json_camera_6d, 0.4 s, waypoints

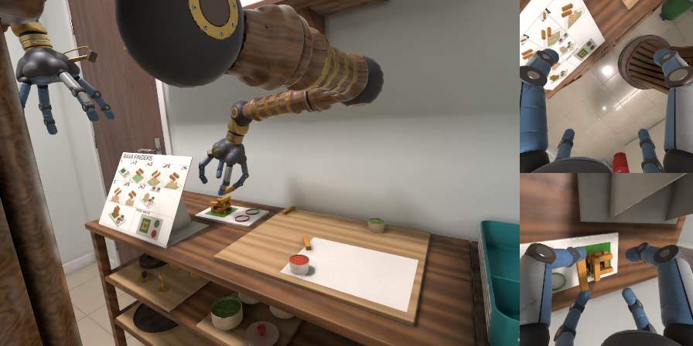R -150 35 1057, -33 84 44, -19 -51 84, 95, tips 0 -58 179, 56 0 179, 0 57 179, -59 1 179. L -494 -132 728, 24 93 27, 84 -7 -54, 195, tips 0 110 179, 110 0 179, 0 -110 179, -110 0 179. Camera 411, -6 -97 -23
{"right": {"position": [-0.150, 0.035, 1.057], "rotation": [-0.927, -0.194, -0.322, -0.185, -0.510, 0.840], "gripper": 0.095, "thumb": [0.000, -0.058, 0.179], "index": [0.056, 0.000, 0.179], "middle": [0.000, 0.057, 0.179], "ring": [-0.059, 0.001, 0.179]}, "left": {"position": [-0.494, -0.132, 0.728], "rotation": [0.483, -0.356, 0.800, 0.841, -0.067, -0.537], "gripper": 0.195, "thumb": [0.000, 0.110, 0.179], "index": [0.110, 0.000, 0.179], "middle": [0.000, -0.110, 0.179], "ring": [-0.110, 0.000, 0.179]}}

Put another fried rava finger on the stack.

{"right": {"position": [-0.201, 0.041, 1.118], "rotation": [-0.921, -0.186, -0.343, -0.206, -0.514, 0.833], "gripper": 0.094, "thumb": [0.000, -0.057, 0.179], "index": [0.056, 0.000, 0.179], "middle": [0.000, 0.057, 0.179], "ring": [-0.056, -0.001, 0.179]}, "left": {"position": [-0.494, -0.131, 0.728], "rotation": [0.483, -0.356, 0.800, 0.841, -0.067, -0.537], "gripper": 0.195, "thumb": [0.000, 0.110, 0.179], "index": [0.110, 0.000, 0.179], "middle": [0.000, -0.110, 0.179], "ring": [-0.110, 0.000, 0.179]}}
